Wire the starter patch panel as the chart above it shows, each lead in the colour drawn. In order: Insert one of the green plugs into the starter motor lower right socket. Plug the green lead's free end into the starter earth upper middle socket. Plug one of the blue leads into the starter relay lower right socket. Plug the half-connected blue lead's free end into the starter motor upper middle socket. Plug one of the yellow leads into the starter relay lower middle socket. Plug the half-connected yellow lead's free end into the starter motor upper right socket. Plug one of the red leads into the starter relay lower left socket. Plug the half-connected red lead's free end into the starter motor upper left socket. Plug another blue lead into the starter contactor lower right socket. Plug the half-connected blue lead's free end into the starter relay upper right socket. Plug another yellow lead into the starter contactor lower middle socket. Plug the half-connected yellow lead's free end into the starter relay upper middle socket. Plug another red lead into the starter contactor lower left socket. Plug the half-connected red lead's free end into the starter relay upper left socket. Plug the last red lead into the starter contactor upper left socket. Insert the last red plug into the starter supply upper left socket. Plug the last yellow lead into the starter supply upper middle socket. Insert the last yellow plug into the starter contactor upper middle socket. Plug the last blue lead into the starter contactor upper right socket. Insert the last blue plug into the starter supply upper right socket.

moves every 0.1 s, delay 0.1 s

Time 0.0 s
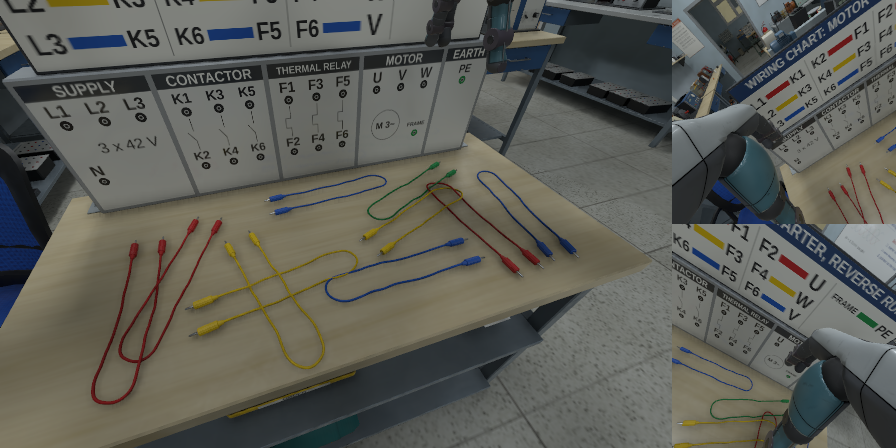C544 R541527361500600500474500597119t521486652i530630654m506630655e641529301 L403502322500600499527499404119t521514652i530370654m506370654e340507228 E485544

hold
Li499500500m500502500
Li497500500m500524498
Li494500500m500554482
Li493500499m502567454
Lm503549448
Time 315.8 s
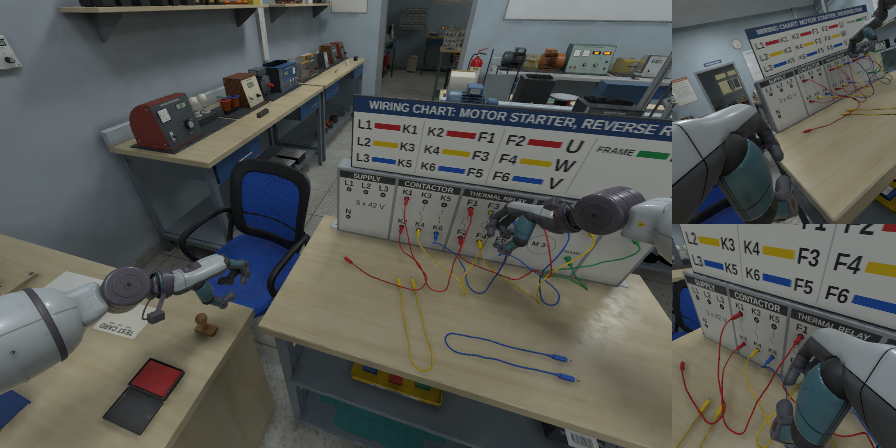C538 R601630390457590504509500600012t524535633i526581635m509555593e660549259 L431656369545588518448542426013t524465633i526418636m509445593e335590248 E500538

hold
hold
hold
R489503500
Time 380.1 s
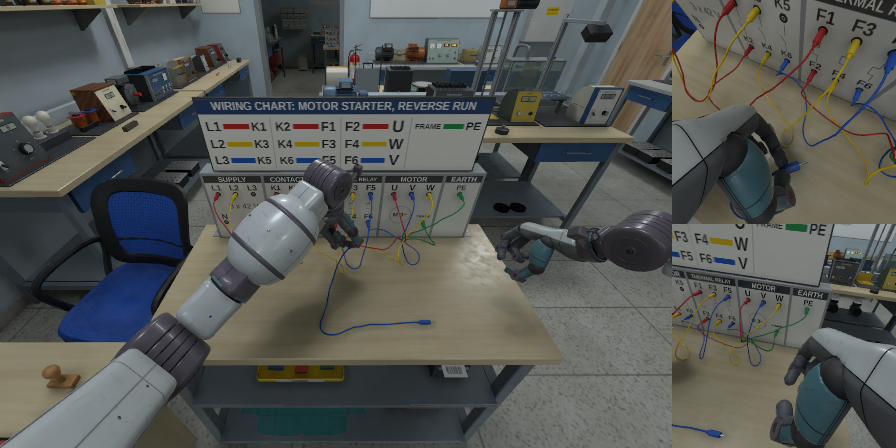C538 R598629367457590504509500600013t524535633i526582636m509554592e666551239 L504641397560579486566441454000t525457633i530432636m509444578e422623307 E500538

L472493521494479492500e487492503
L473493521495480491500e493497500
L474495522495480490500t502491496i501508495e497503497
L475496523496479490500t502489495i502510494e498504497
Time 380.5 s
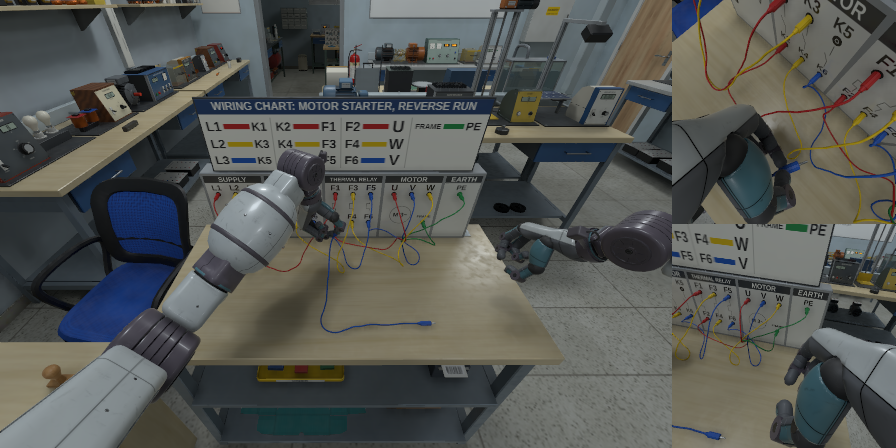C538 R598629367457590504509500600013t524535633i526582636m509554592e666551239 L493638406572569501568429480000t525457633i527432636m509444578e418621308 E500538

L475497523497479490500t502488494i502511493m500500501
L475497524499480490500t503486493i503513492
L477497527500482491500t503484492i503514491
L479498530500484492500t503483491i503516490
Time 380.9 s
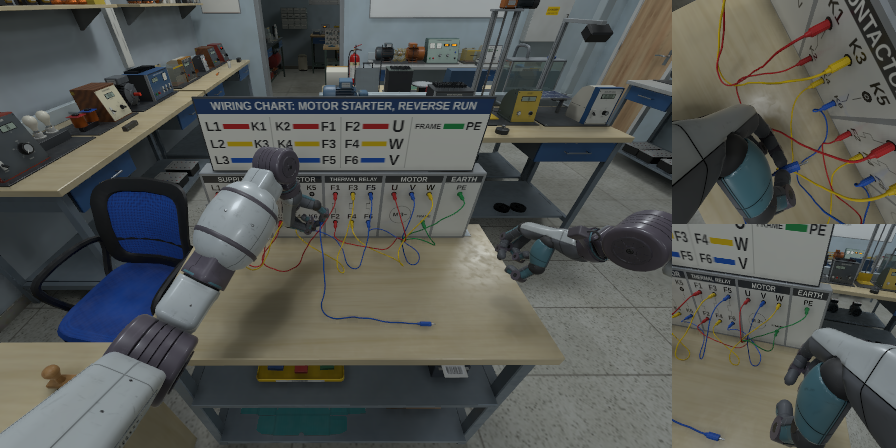C538 R598629367457590504509500600013t524535633i526582636m509554592e666551239 L483636417579558520559419501000t525457633i530432636m509444579e418622307 E500538

L483498533500487494500
L486500535500490496500
L492501535501494498500
L496501532501497499500
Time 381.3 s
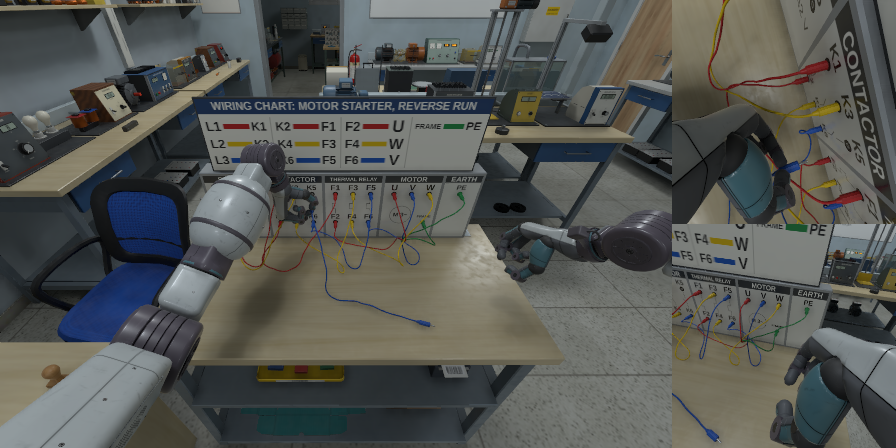C538 R598629367458590504509500600013t524535633i526582636m509554592e666551239 L477636432579552532552415510000t524456633i527432636m509444579e422617312 E500538

L499501524
L500501517t502483491i504518489
L501501509
L500500503
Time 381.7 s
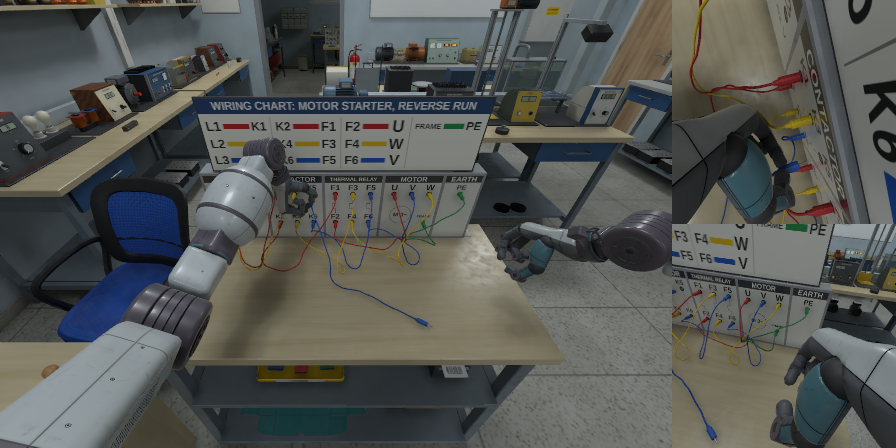C538 R598629367458590504509500600013t524535633i526582636m509554592e666551239 L477636440579552533552415510000t524456633i527432636m509444579e425611316 E500538

hold
hold
hold
hold
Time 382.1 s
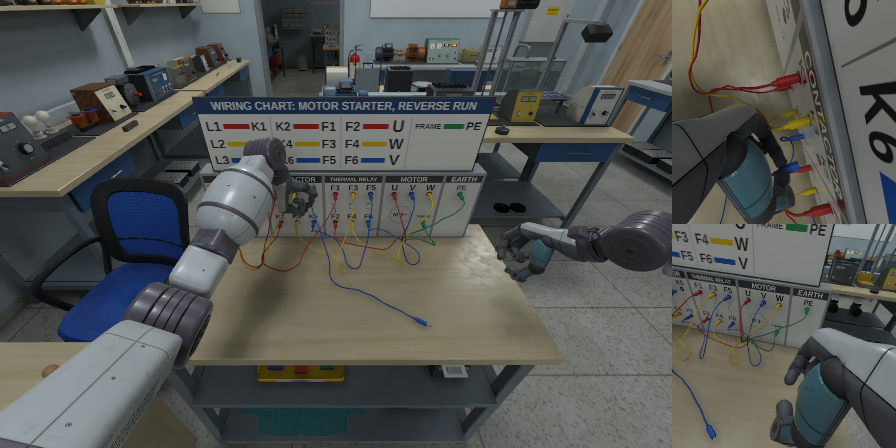C538 R598629367457590504509500600013t524535633i526582636m509554592e666551239 L477636440579552533552415510000t524456633i527432636m509444579e425611316 E500538

hold
hold
hold
hold
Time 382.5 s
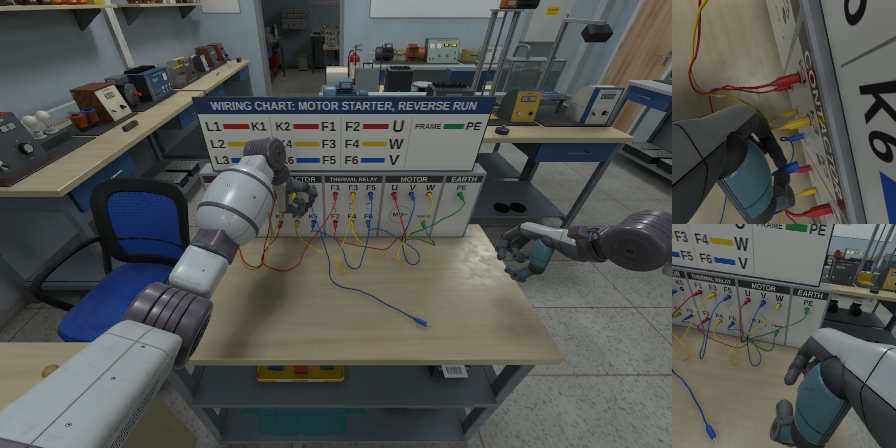C538 R598629367457590504509500600013t524535633i526582636m509554592e666551239 L477636440579552533552415510000t524456633i527432636m509444579e425611316 E500538

hold
hold
hold
hold
